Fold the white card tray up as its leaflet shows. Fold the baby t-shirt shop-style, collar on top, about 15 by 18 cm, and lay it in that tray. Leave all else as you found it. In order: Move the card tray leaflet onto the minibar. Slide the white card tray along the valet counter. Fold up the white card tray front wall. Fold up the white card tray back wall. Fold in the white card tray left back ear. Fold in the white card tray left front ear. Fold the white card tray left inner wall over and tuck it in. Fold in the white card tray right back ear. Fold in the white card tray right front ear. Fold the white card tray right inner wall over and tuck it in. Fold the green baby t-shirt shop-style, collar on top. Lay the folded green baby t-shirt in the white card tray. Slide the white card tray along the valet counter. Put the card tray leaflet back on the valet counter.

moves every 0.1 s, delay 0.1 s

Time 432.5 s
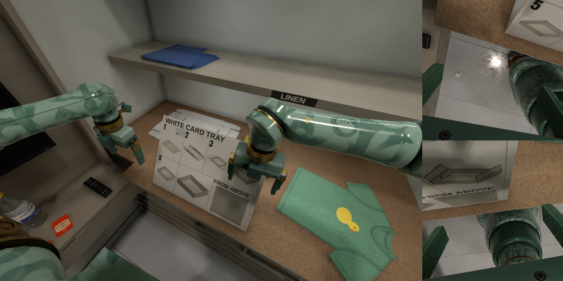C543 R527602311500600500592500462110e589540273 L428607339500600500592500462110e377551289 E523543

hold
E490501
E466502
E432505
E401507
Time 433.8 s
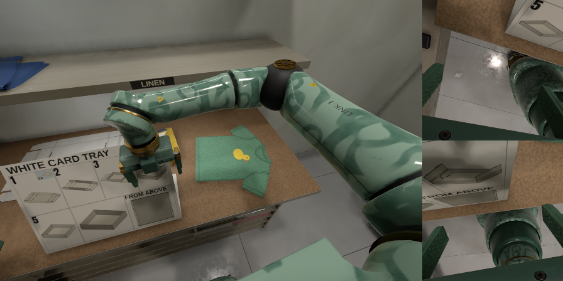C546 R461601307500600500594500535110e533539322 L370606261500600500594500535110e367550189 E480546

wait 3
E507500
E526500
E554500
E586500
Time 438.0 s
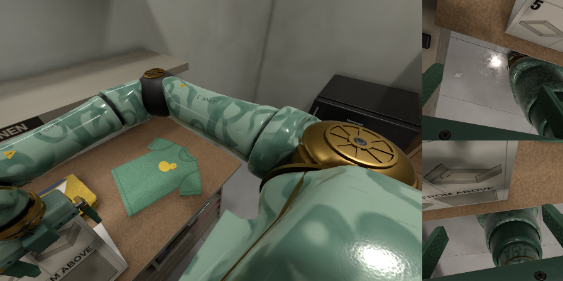C543 R418602262500600500548500588110e462540320 L379607167500600500548500588110e424551110 E439543

E435499
E461499
hold
hold
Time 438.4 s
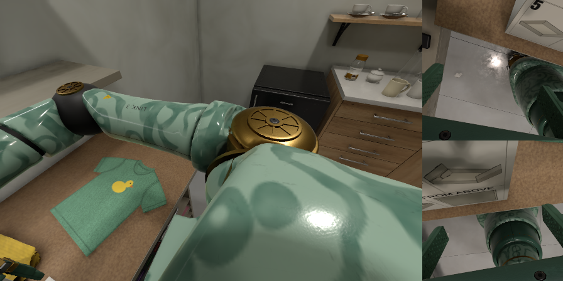C543 R412602242500600500527500596110e442540309 L395607141500600500527500596110e452551096 E426543

hold
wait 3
E501500
E513500
E537499
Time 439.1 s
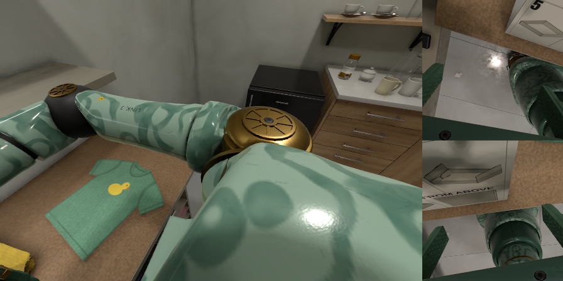C543 R412602243500600500527500596110e442540309 L395607142500600500527500596110e451551097 E426543

E568498
E600496
E627495
E646495
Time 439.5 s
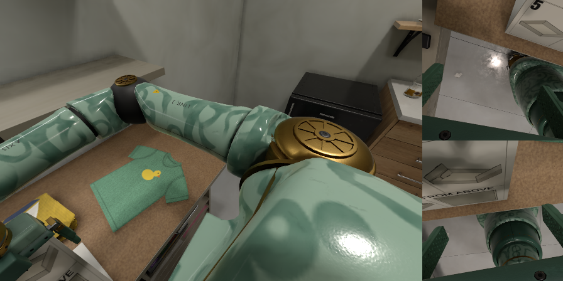C542 R424603273500600500560500580110e476541324 L372607184500600500560500580110e408551122 E447542

E656495
E656494
E646495
E626495
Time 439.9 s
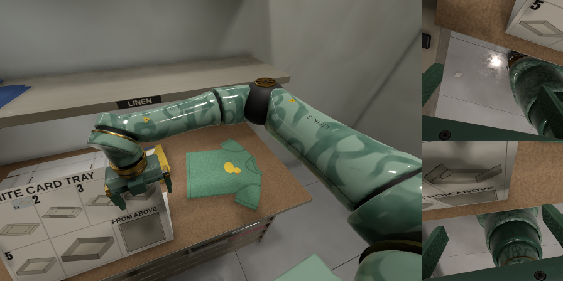C541 R469603309500600500596500527110e541541317 L373608271500600500596500526110e364552200 E485541

E599496
E564498
hold
hold
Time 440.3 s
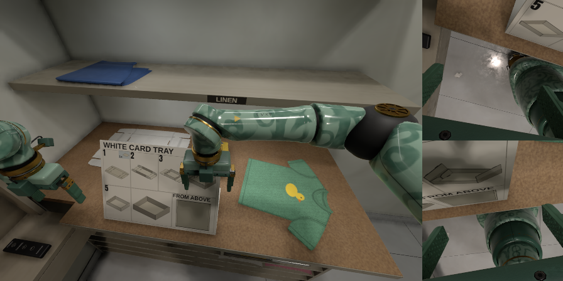C540 R499604314500600500600500492110e570542298 L396608311500600500600500492110e363552247 E505540

hold
hold
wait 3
L501499499
L502499498 B500502499
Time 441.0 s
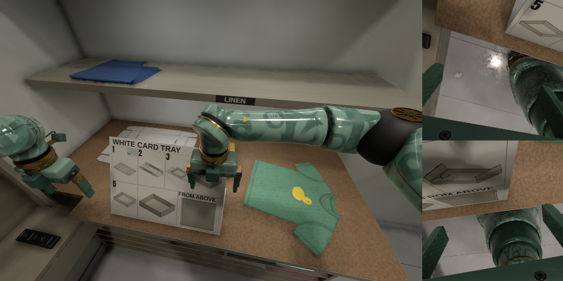C540 R500604314500600500600500491110e571542297 L398608313500600500600500491110e364552249 E506540

L503500498 B501504499
R500499499 L503500497 B501505498
L504500496500499500500 B501506498
L506500495 B502508497
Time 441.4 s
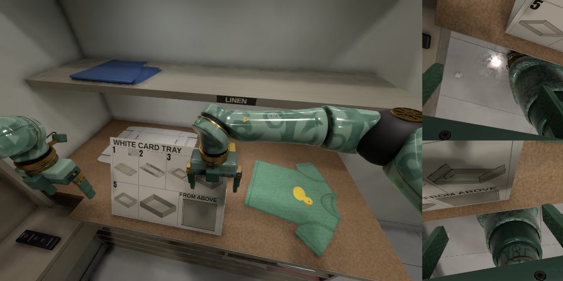C540 R500604314500600500600500491110e571542296 L399608311500600500600500491110e364551249 E506540

L508500494 B502510496
L508500494500499500500 B502512496
L508500493 B503513496
L509499492500499500500 B503513495
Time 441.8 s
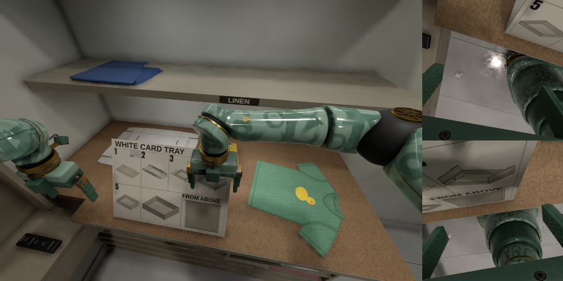C540 R500603314500600500600500491110e571542297 L403608309500600500600500492110e363551249 E506540

L511499492 B503514495
L512499492500499500500 B503515495
L511500492 B503516494
L511500492500499500500 B503516494
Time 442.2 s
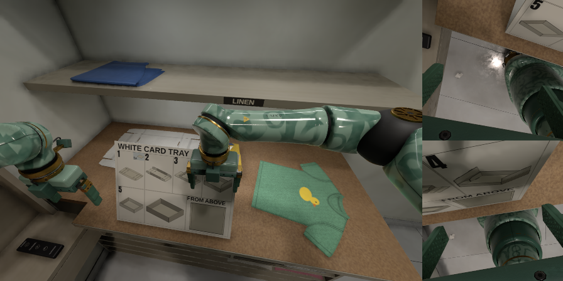C540 R500603314500600500600500491110e571542297 L407608306500600500600501494110e363551248 E506540

L512500491500498500500 B504516494
L513500491 B504516494
L513500492 B503516494
L512499492500499500500 B503516494
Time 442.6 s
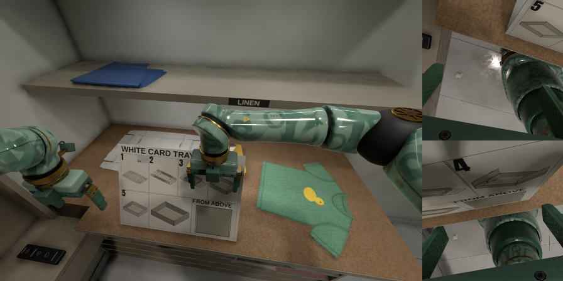C540 R500604314500600500600500491110e571542296 L413608302499600500600501495110e364552249 E506540

L511499491 B503515495
L511500493500499500500 B503514495
L511500493 B503514495
L510500493 B503513495
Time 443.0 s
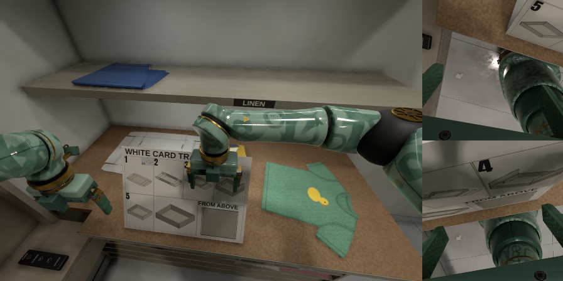C540 R500604314500600500600500491110e571542297 L417608299499600500600501497110e364554250 E506540

L508500494500499499500 B502511496
L507499495 B502510497
L507499495500499500500 B502509497
L506499497 B501507497
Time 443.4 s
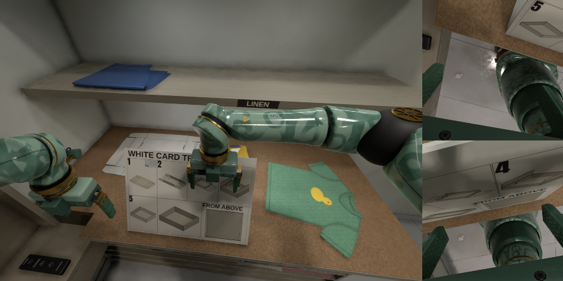C540 R500603314500600500600500491110e571542297 L421608297500600500600500498110e365555251 E506540

L504500498 B501505498
L504500497 B501503499
B500502499
hold
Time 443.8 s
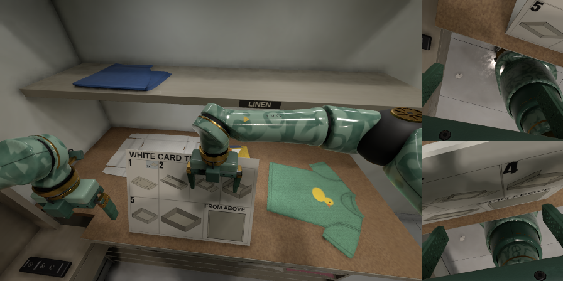C540 R500604314500600500600500491110e571542296 L422608296500600500600500498110e365557251 E506540

hold
hold
L500499500
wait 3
R500498499499501500500
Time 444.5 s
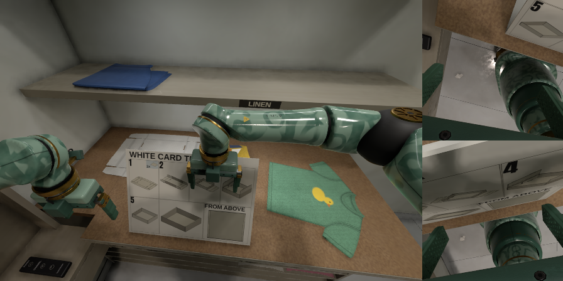C540 R500603314500600500600500491110e571542297 L422608296500600500600500499110e365556252 E506540

R499495499499503500500
R497490499497506500500
R496486499496509500496
R495482498495511501500
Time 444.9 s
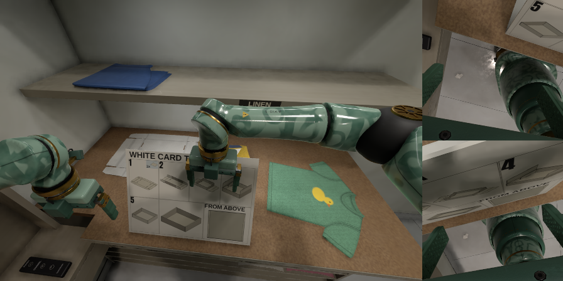C540 R499600314500600496598500483109e570540297 L422608296500600500600500499110e365556252 E506540

R495480498494512501495
R495479498494512501500
R494479498494513500500
R494479498494513500500
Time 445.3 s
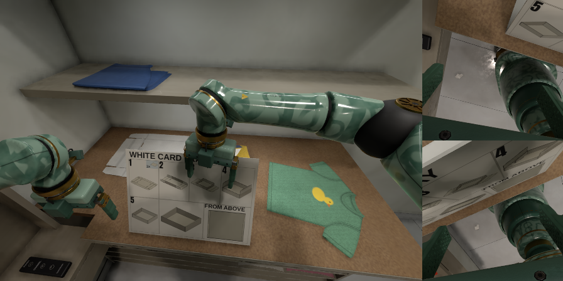C540 R497591313497599487594498465104e568537297 L422608296500600500600500499110e365556252 E506540

R494480498494513500497
R494481498494512501500
R494482500494512501500
R495487501494513500500
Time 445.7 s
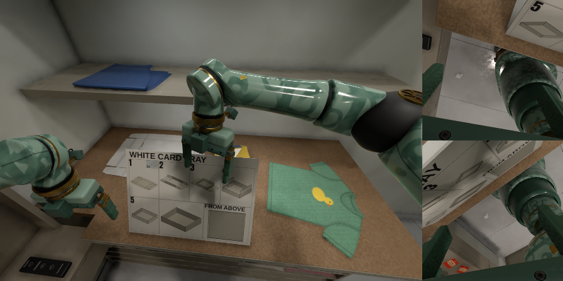C540 R494583313493598479585495448101e566534297 L422608296500600500600500499110e365556252 E506540

R495492503494513500500
R495496504494513501500
R496498506494513501497
R496499506494513501500
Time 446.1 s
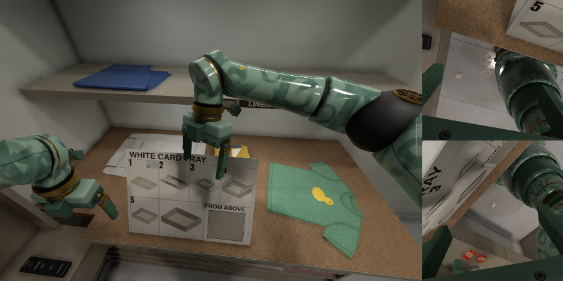C540 R492581315488595472574490433098e564535297 L422608296500600500600500499110e365556252 E506540

R495499506494512501500
R495499506494512500500
R495499506494513500500
R495499506494513501500
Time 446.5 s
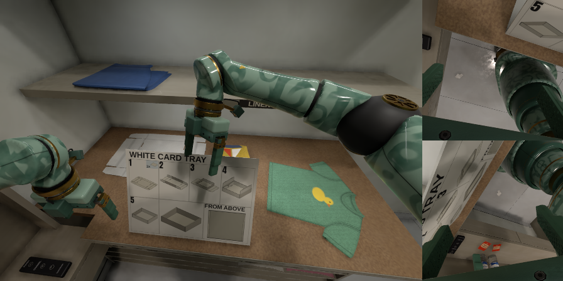C540 R490580318482592466560483422098e561537297 L422608296500600500600500499110e365556252 E506540

R496499507494513501497e496510501
R496499507494513500500
R495499506494513500500
R494498506494512501500
